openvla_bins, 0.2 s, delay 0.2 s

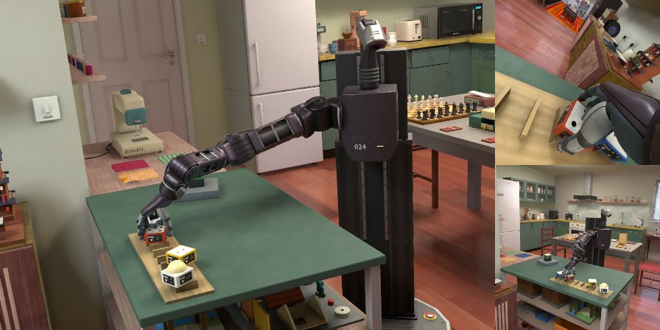R -256 192 1687, 9 97 22, -100 9 -1, 40, tips 13 1 105, 18 79 105, 5 28 68, -11 79 102, -17 32 45. Base. Camera 667, -8 -96 -27

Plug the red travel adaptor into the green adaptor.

128 128 128 128 128 128 109 129 134 129 128 122 129 128 128 128 128 122 128 128 128 128 128 128 128
